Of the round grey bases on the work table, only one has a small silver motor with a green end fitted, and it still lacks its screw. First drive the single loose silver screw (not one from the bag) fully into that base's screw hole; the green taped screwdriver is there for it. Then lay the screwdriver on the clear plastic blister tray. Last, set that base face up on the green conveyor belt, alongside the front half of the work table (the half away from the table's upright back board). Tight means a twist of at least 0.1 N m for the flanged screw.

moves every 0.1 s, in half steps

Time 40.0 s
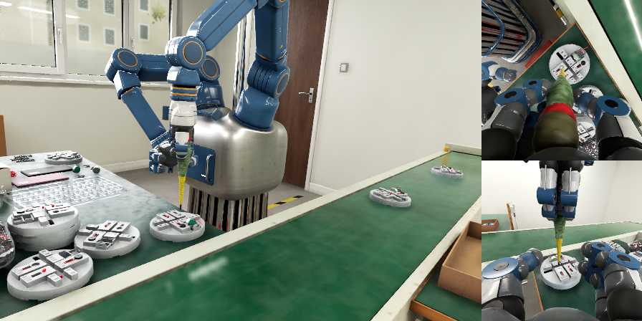C514 R461559462533500406406500467048t500464616i515534617m485534617e400500541 L469545439500600500516500401017t500523614i517479617m484489615e515442478

R501500502499500498500 Li489518489m511502499
hold
hold
R500498500
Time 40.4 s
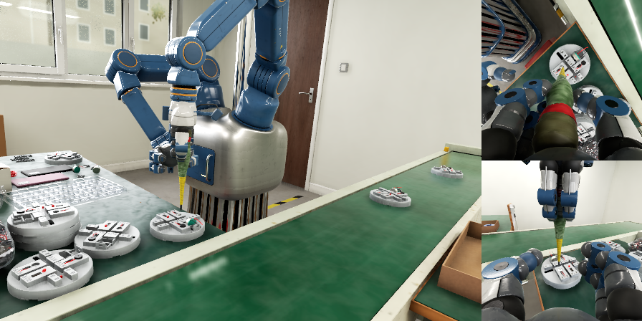C514 R461559462533500406406500467048t500464616i515534617m485534617e400501541 L469545439500600500516500401017t500523614i517479617m484489616e515442478

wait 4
Li488518488m512501498
hold
hold
L499502502
